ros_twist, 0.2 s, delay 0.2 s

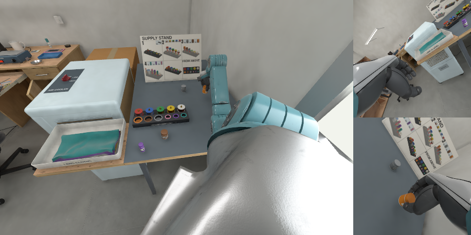R 310 -735 84, -14 -14 -98, 70 -71 0, 26, tips 16 27 124, 21 68 125, 4 67 124. L 418 218 147, 20 -14 -97, -80 55 -25, 32, tips 15 -23 124, 21 -70 125, 4 -70 125. Base. Head -59 46. Camera 110 -69 523, 36 -60 -72, -86 -51 0

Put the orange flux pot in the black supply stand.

right_twist: {linear: {x: 0.099, y: 0.059, z: 0.027}, angular: {x: 0.00, y: 0.00, z: 0.09}}
right_gripper: {position: 0.011}
right_thumb: {thumb_x: 0.000, thumb_y: 0.000, thumb_z: 0.000}
right_index: {index_x: 0.000, index_y: 0.000, index_z: 0.000}
right_middle: {middle_x: 0.000, middle_y: 0.000, middle_z: 0.000}
left_twist: {linear: {x: 0.000, y: 0.000, z: 0.000}, angular: {x: 0.00, y: 0.00, z: 0.00}}
left_gripper: {position: 0.031}
left_thumb: {thumb_x: 0.000, thumb_y: 0.000, thumb_z: 0.000}
left_index: {index_x: 0.000, index_y: 0.000, index_z: 0.000}
left_middle: {middle_x: 0.000, middle_y: 0.000, middle_z: 0.000}
cmd_vel: {linear: {x: 0.000, y: 0.000}, angular: {z: 0.00}}
head: {pan: 0.00, tilt: 0.00}
